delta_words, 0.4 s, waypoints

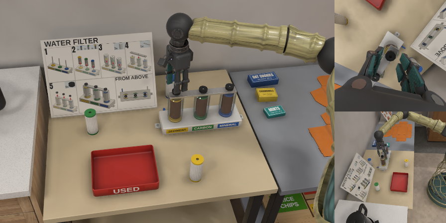R 55 922 1096, 0 100 0, -43 0 90, 46. Camera 1132, 2 70 72, 100 -2 0

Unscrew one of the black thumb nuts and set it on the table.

R down 30 away 1
